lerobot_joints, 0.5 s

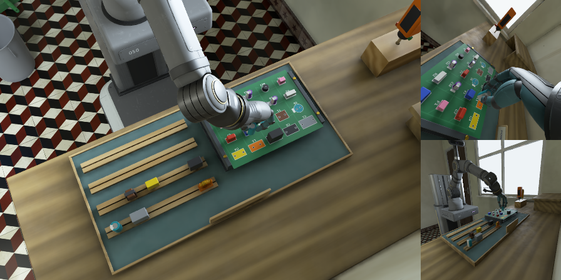R joints 3 34 3 84 40 62 -99, 533 98 107, 0 0 -100, 20 98 0, 11, tips 13 28 104, 21 51 106, 5 52 105. Torso joints 538. Base. Camera 778 -122 796, -34 17 -92, 44 90 1
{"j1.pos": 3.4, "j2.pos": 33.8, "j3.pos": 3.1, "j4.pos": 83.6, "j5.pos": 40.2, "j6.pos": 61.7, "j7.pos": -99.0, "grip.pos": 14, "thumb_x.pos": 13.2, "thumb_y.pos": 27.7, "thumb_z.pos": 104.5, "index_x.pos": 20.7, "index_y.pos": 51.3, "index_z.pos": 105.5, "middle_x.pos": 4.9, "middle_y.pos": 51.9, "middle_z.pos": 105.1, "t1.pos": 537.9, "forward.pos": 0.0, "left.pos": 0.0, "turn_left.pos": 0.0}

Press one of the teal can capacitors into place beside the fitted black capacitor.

{"j1.pos": -2.3, "j2.pos": 46.1, "j3.pos": 5.9, "j4.pos": 67.2, "j5.pos": 32.4, "j6.pos": 78.7, "j7.pos": -113.0, "grip.pos": 0, "thumb_x.pos": 14.7, "thumb_y.pos": 41.3, "thumb_z.pos": 100.3, "index_x.pos": 18.7, "index_y.pos": 43.3, "index_z.pos": 102.5, "middle_x.pos": 4.7, "middle_y.pos": 45.2, "middle_z.pos": 102.4, "t1.pos": 537.2, "forward.pos": 0.0, "left.pos": -0.1, "turn_left.pos": 0.0}
